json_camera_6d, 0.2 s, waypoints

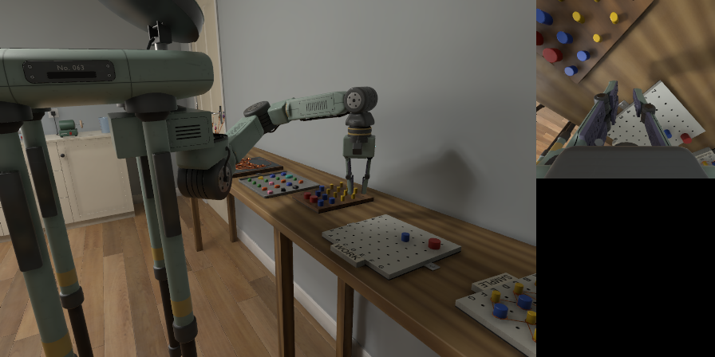R 258 24 929, 4 96 27, 95 5 -32, 24. Base. Camera 383, -4 -96 -28
{"arm": {"position": [0.258, 0.024, 0.929], "rotation": [0.321, -0.273, 0.907, 0.946, 0.051, -0.319], "gripper": 0.024}, "base": [0.000, 0.000, 0.000]}

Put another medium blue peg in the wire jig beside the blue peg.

{"arm": {"position": [0.242, 0.013, 0.975], "rotation": [0.320, -0.275, 0.906, 0.947, 0.058, -0.317], "gripper": 0.024}, "base": [0.000, 0.000, 0.000]}
